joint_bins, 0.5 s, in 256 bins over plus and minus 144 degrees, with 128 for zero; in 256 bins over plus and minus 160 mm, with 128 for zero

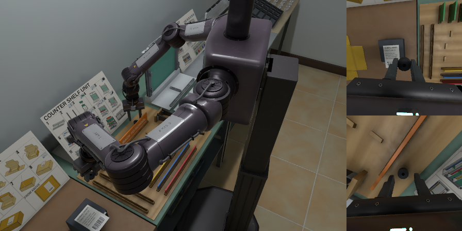R joints 72 14 -124 50 -48 8 14, 543 -170 50, 0 0 -100, 85 52 0, 46. L joints 87 69 -105 106 -66 -13 104, 469 348 249, 18 4 -98, -33 -94 -10, 28. Torso joints 889. Base. Camera -17 830 1137, 23 -69 -69, -95 -32 0

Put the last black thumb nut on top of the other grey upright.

123 124 128 119 130 130 128 106 128 128 128 128 128 128 128 1 128 128 128 128
